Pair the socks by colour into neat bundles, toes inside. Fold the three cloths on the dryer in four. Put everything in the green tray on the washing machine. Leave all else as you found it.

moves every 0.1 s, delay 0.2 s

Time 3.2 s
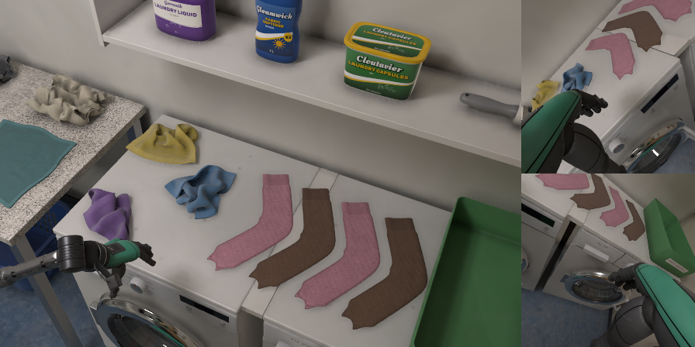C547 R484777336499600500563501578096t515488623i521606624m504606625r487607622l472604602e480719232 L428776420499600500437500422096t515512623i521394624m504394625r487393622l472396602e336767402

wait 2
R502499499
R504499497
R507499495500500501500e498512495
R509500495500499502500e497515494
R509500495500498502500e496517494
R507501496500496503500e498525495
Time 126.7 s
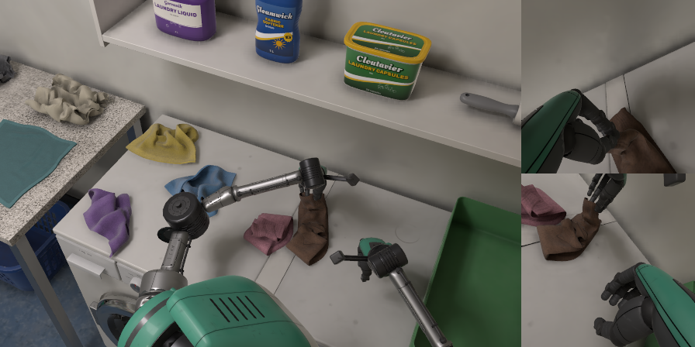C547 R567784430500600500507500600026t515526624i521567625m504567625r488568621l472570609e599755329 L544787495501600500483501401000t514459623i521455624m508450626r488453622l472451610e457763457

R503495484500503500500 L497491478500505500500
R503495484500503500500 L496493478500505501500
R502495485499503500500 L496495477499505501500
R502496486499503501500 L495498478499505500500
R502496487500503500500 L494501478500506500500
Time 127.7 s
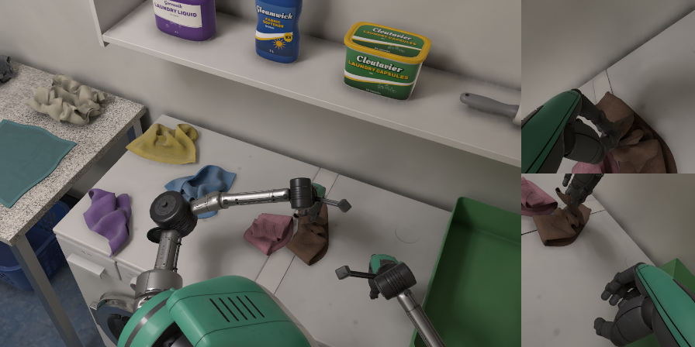C547 R570780415500600500518500598026t515526624i521567625m504567625r488568621l472570609e601755317 L540784473501600501466501406000t514459623i521455624m508450626r488453622l472451610e449763457

R500496492499503500500 L493512483499506500500
R500497493 L493514484500505500500
R500497494500502500500 L493515486500505500500
R500498495 L494516488500505501500
R499498496500501500500 L495515490500505501500
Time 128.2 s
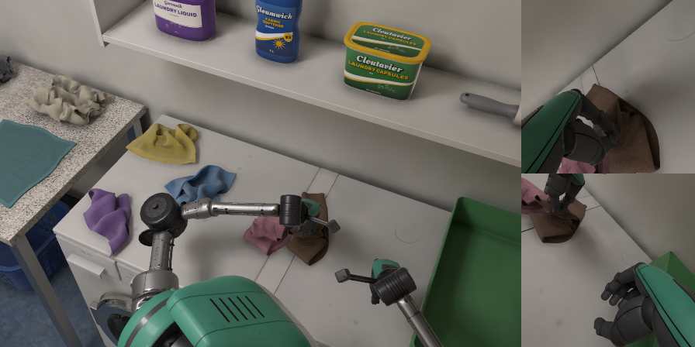C547 R570778411500600500522500597026t515526624i521567625m504567625r488568621l472570609e601754314 L536790464501600500456501410000t514459623i521455624m508450626r488453622l472451610e443765457

R499499497 L497511492500504500500
R500499498500501500500 L497508495
L499504497
hold
L500500499
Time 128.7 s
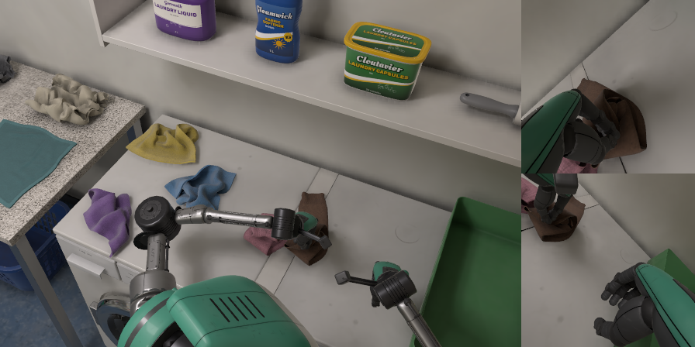C547 R570777409500600500524500597026t515526624i521567625m504567625r488568621l472570609e601754312 L534797459501600500450501413000t514459623i521455624m508450626r488453622l472451610e439768457

hold
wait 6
L502498500
L504497499500501500500
L507496498
L508496497
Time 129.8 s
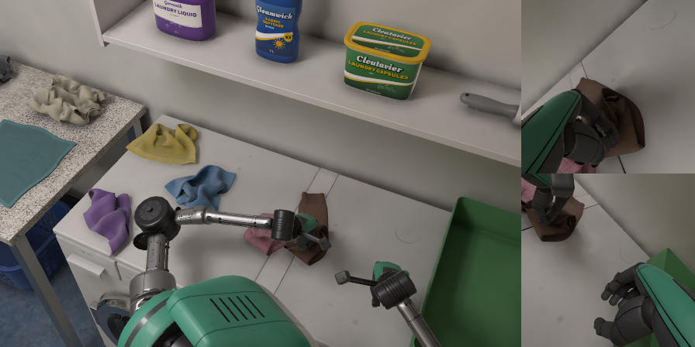C547 R570777409500600500525500597026t515526624i521567625m504567625r488568621l472570609e601754312 L534797458501600500450501413000t514459623i521455624m508450626r488453622l472451610e439768457

L509497496499501501500
L509500494
L507503494500502500500
L505506493
L503506494500502500500
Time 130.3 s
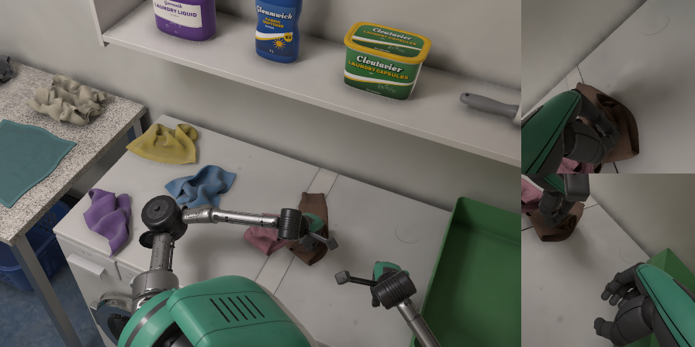C547 R570777409500600500525500597026t515526624i521567625m504567625r488568621l472570609e601754312 L538796457500600499449499414000t514459623i521455624m508450626r488453622l472451610e444767458

L502506496500502500500
L501503498
hold
hold
hold
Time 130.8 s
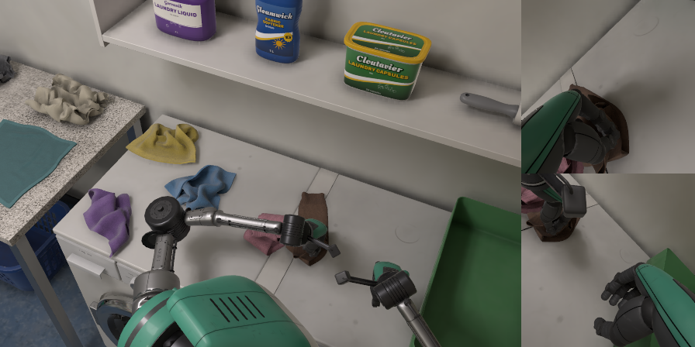C547 R570777409500600500525500597026t515526624i521567625m504567625r488568621l472570609e601754312 L539799455500600500446500416000t514459623i521455624m508450626r488453622l472451610e445768458

hold
Lt505476488i498510495m497508495r499495500l499495500
Lt502497498i500493501m496494499r500490500l498487501
Lt502515501i500478502m497483499r499482500l499481500
Lt502519502m498482500r500486500l501482500
Lt501518502i499484500m499486500r501491499l502490499
Lt500508501m500495500r501493500l501495499
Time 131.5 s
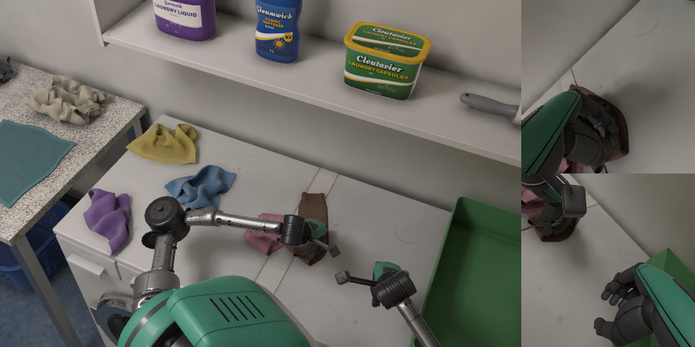C547 R570777409500600500525500597026t515526624i521567625m504567625r488568621l472570609e601754312 L539798454500600500446500416018t515469623i522437626m504435625r487437622l471433610e445768458

Lt500502501m500499500
hold
Lt500499500
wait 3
L499495498500499500500
L498489496
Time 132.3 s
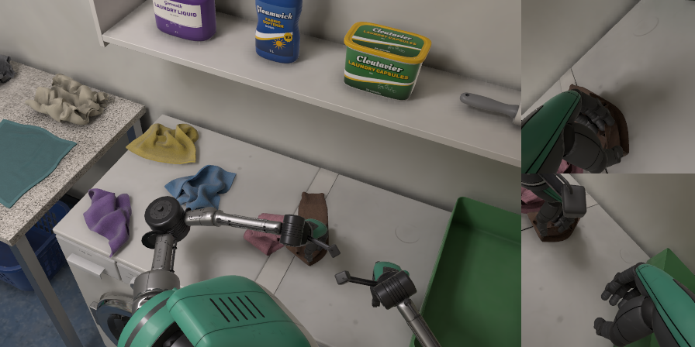C547 R570777409500600500525500597026t515526624i521567625m504567625r488568621l472570609e601754312 L539798454500600500446500416031t515476625i521430625m504430625r488430622l472428609e445768458

L498482496500498500500
L499478497500496500500e504488500
L500480503500495500500
L501485510500494500500
L501489521500493500500
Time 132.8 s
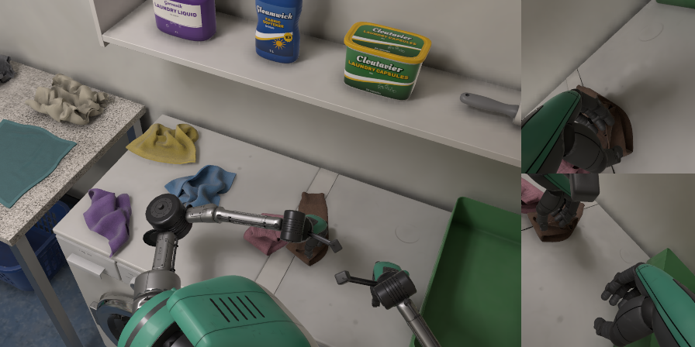C547 R570777409500600500525500597026t515526624i521567625m504567625r488568621l472570609e601754312 L539791453500600500450500414031t515476624i521430625m504430625r488430622l472428609e446766458

L502491530500491500500
L503493538500491500500
L503494540500491500500
L503496540501492500500
L503498537501492500500
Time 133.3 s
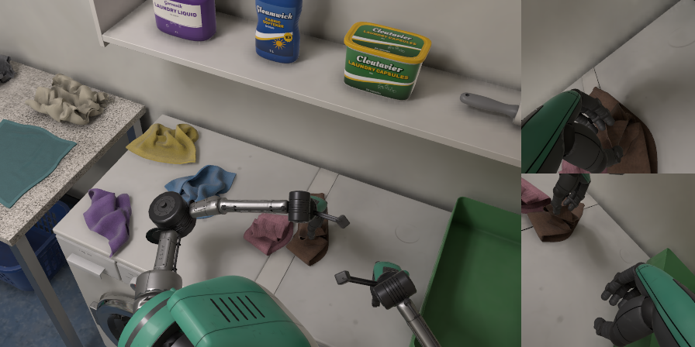C547 R570777409500600500525500597026t515526624i521567625m504567625r488568621l472570609e601755312 L540787467500600499462499408031t515476624i521430625m504430625r488430622l472428609e449763457

L503501535501492500500e506497499
L502504534500492499500
L502505534500492499500
L502508533500492500500
L503510532501492500500
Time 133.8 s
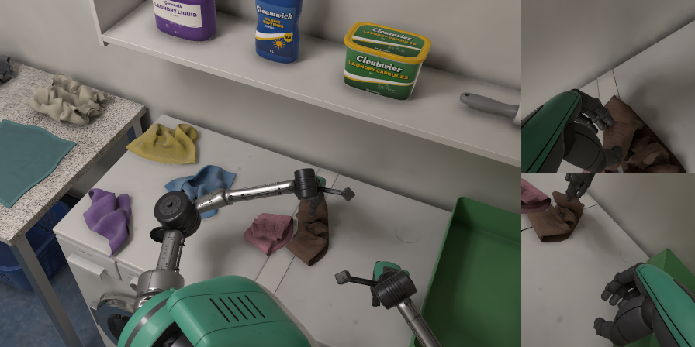C547 R570777409500600500525500597026t515526624i521567625m504567625r488568621l472570609e601754312 L541787485500600499475499403031t515476624i521430625m504430625r488430622l472428609e452762457

L503511531501493500500
L504512529501494500500
L504513527501494500500
L505516522500495499500
L504517518500496499500
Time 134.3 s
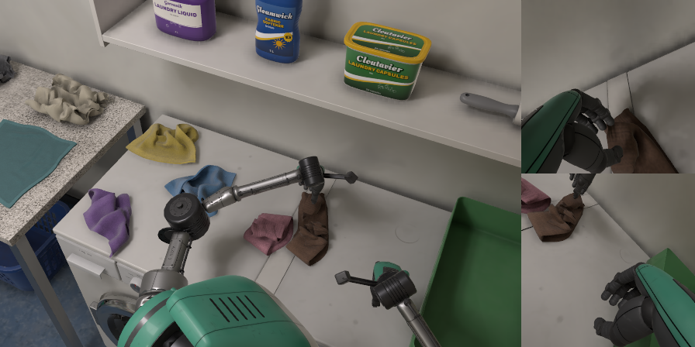C547 R570777409500600500525500597026t515526624i521567625m504567625r488568621l472570609e601754312 L543792501499600500487500401031t515476624i521430625m504430625r488430622l472428609e458764457

L503514512
L502510508501499500500
L502506504
L501502501
hold
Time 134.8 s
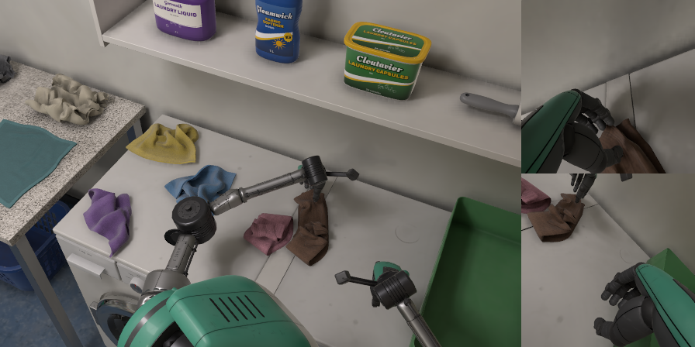C547 R570777409500600500525500597026t515526624i521567625m504567625r488568621l472570609e601754312 L545799508500600500492500400031t515476624i521430625m504430625r488430622l472428609e462767456

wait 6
L499500499500499500500
L499502499
L499504499
L499504499
L499503499e498498501
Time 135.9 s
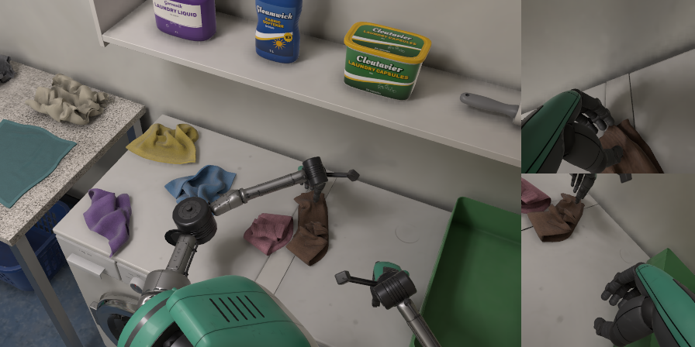C547 R570777409500600500525500597026t515526624i521567625m504567625r488568621l472570609e601754312 L545800508500600500493500400031t515476624i521430625m504430625r488430622l472428609e462767456

L499503499
hold
hold
hold
hold
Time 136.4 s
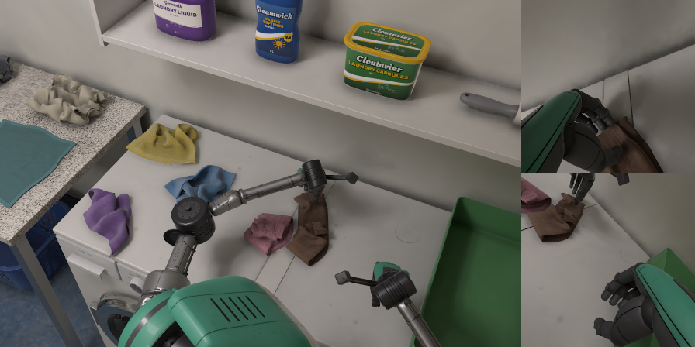C547 R570777409500600500525500597026t515526624i521567625m504567625r488568621l472570609e601755312 L544802508500600500493500400031t515476624i521430625m504430625r488430622l472428609e461767456

L500501500
L500504500
L500508500
L499509500
L499508500
L499507500
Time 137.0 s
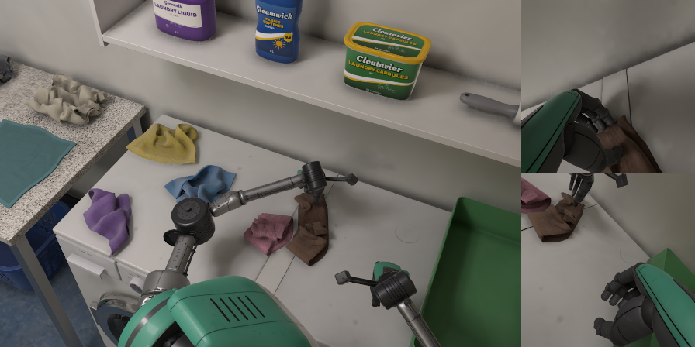C547 R570777409500600500525500597026t515526624i521567625m504567625r488568621l472570609e601755312 L544804508500600500493500400031t515476624i521430625m504430625r488430622l472428609e461768456

L500506500
hold
L500505500
Lt500501500
Li501499501
L499504501t500502501
Lm500500501
Li500499500
L500504500
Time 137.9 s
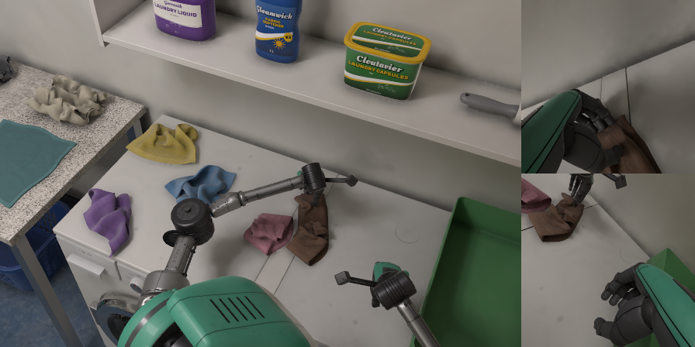C547 R570777409500600500525500597026t515526624i521567625m504567625r488568621l472570609e601755312 L544804508500600500493500400030t515476624i521430626m504430625r488430622l472428609e461769456

Lt499502500
hold
Lt500503500
Lt500495500i500506500m500505500r500505500l501505500
L499504499
Li500506500m500505500r500505500l500505500
L499504499t500495500i500506500m500505500r500505500l500505500
Lt500495500i500506500m500505500r500505500l500505500
L499505499t500495500i500506500m500505500r500505500l500505500
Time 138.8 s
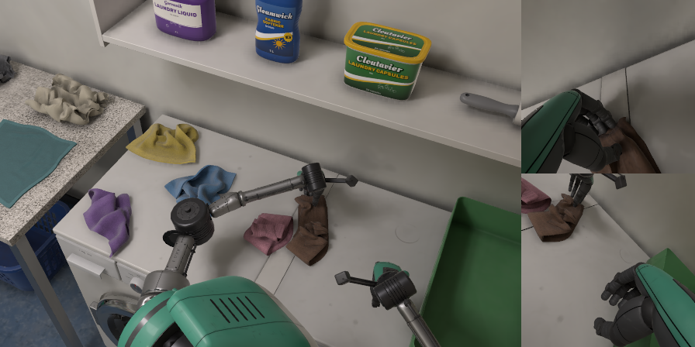C547 R570777409500600500525500597026t515526624i521567625m504567625r488568621l472570609e601755312 L544804508500600500493500400022t515473625i521436626m504435625r488435622l473433609e461768457

L499505499t500494499i500507499m500505500r500505500l500505500
L499504499t500493499i500507499m500505500r500505500l500505500
R500500501 Li500506500m500505500r500506500l500505500
L499504499t500495500i500505500m500505500r500506500l500505500
Lt500495500i500506499m500505500r500506500l500505500
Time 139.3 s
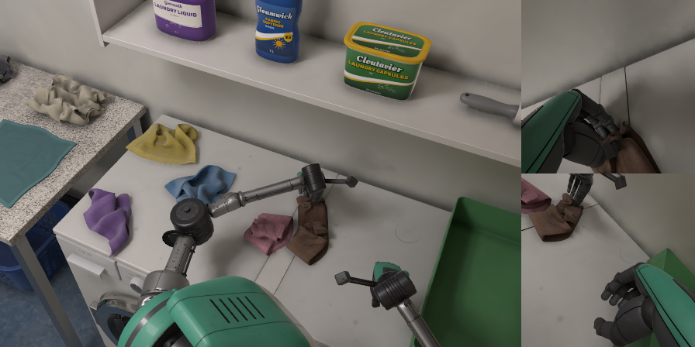C547 R570777409500600500525500597026t515526624i521567625m504567625r488568621l472570609e601755312 L544804507500600500493500400007t515467624i521445625m504443625r488443622l472441609e461769457

Lt500494500i500506498m500505500r500506499l500505500
Lt500498500m500505500r500505499l500505500
Lt500498499m500506500
Lt501481494i498509497m500504498
Lt504466486i497516493m501507495
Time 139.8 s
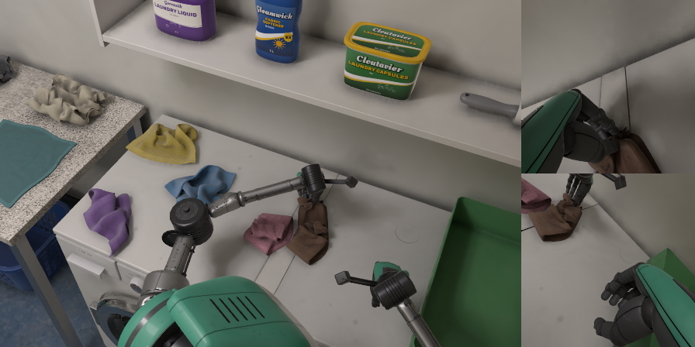C547 R570777409500600500525500597026t515526624i521567625m504567625r488568621l472570609e601754312 L544804507500600500493500400001t515465626i522450626m504449626r488452621l472449609e460769457

Lt506457477i497522489m501509493
hold
Lt506459477i496523488m501511494
Lt506460478
hold
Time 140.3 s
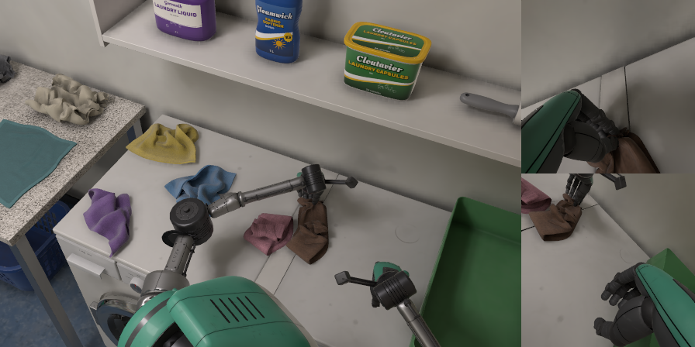C547 R570777409500600500525500597026t515526624i521567625m504567625r488568621l472570609e601755312 L544804506500600500493500400000t514462625i521450626m502450625r488453621l472451609e460769457

L500501500t506459478i496524488
L500497498500501500500
L499492496500502500500m503511495
L499487494500502500500
L499483491500503500500t506460478
L499481489500503500500m503512494
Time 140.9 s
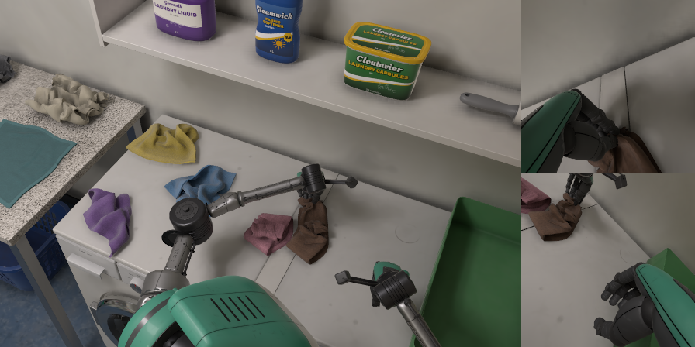C547 R570777409500600500525500597026t515526624i521567625m504567625r488568621l472570609e601755313 L544802505500600500491500400000t514460625i522449626m502451625r488453621l472451609e459768457

L499482488500503500500
L499484488500503500500
L499486488500503501500
L499488489
L499491490499502500500
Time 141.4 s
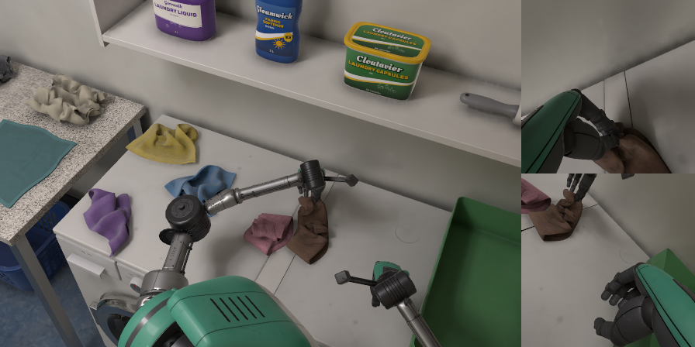C547 R570777409500600500525500597026t515526624i521567625m504567625r488568621l472570609e601754312 L544795500500600500487500401000t516460625i523449626m508449627r488453621l472451609e458766457

L499494493
hold
hold
hold
L500500499
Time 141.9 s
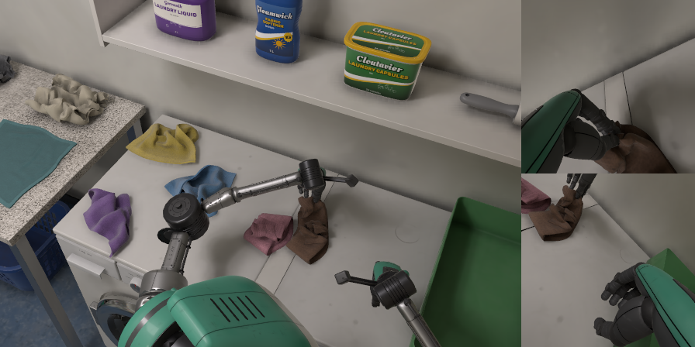C547 R570777409500600500525500597026t515526624i521567625m504567625r488568621l472570609e601754312 L543791496500600499484499401000t516460625i523449626m508449627r488453621l472451609e457764457

L500498497500501500500
L500495494
L500492491501502500500
L500490487501503500500e498493500
Re499496499 L499489484500503500500
L499489482500503500500
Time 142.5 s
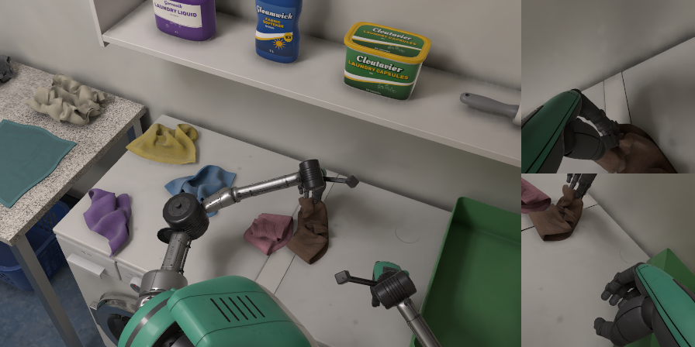C547 R570777409500600500525500597026t515526624i521567625m504567625r488568621l472570609e601755312 L543789494500600500482500402000t516460625i523449626m508449627r488453621l472451609e456763457

L498490482500504500500
L498493481500504500500
L498494481500504500500
L498496481500504500500
L497497481500505501500
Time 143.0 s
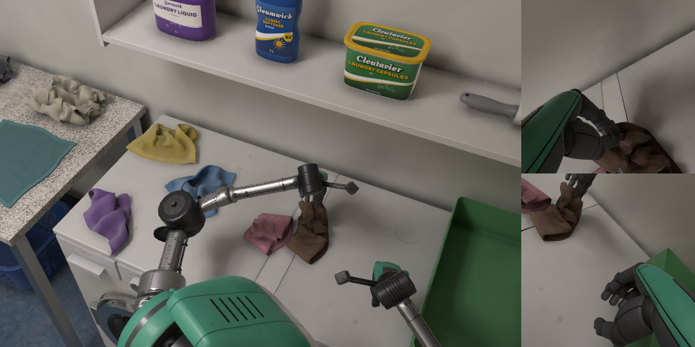C547 R570777409500600500525500597026t515526624i521567625m504567625r488568621l472570609e601754312 L543784485500600500476500403000t516460625i523449626m508449627r488453621l472451609e454761457

L497500481500505501500
L497502480500505500500
L496504480499505500500
L496505480499505500500
L496506481500505500500
